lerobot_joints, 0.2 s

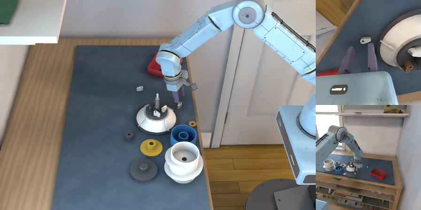R joints 22 50 9 89 -22 64 1, 573 -141 55, -21 12 -97, 51 86 0, 33. Torso joints 530. Base. Camera 732 1052 1158, -5 -72 -69, -100 4 4
{"j1.pos": 22.5, "j2.pos": 50.5, "j3.pos": 9.4, "j4.pos": 89.0, "j5.pos": -21.8, "j6.pos": 63.8, "j7.pos": 0.9, "grip.pos": 45, "t1.pos": 529.6, "forward.pos": 0.0, "left.pos": 0.0, "turn_left.pos": 0.0}

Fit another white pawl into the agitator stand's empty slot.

{"j1.pos": 21.8, "j2.pos": 50.5, "j3.pos": 9.5, "j4.pos": 90.1, "j5.pos": -21.2, "j6.pos": 62.5, "j7.pos": 2.0, "grip.pos": 46, "t1.pos": 529.6, "forward.pos": -0.1, "left.pos": 0.0, "turn_left.pos": 0.0}
